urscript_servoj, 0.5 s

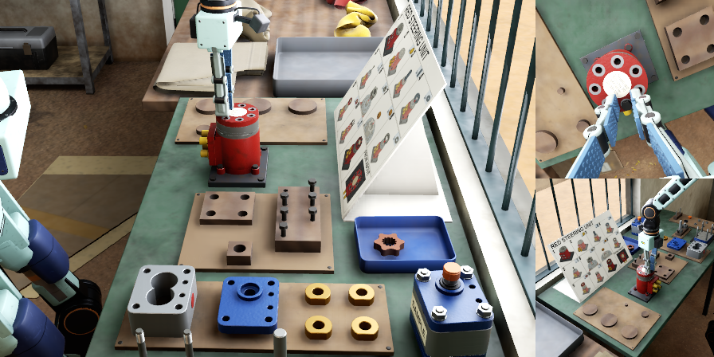R joints -17 25 -12 114 8 42 24, 463 56 968, 0 0 -100, -40 -92 0, 19. Torso joints 401. Base. Camera 314 -1095 1527, 16 83 -53, 98 -21 -2
servoj([-0.3031, 0.4370, -0.2094, 1.9930, 0.1371, 0.7280, 0.4241])
rq_move(220)
set_torso([0.401])
set_base([0.000, 0.000, 0.0000])

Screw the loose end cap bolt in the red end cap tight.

servoj([-0.0885, 0.4332, 0.0626, 1.9875, -0.0321, 0.7294, -0.5528])
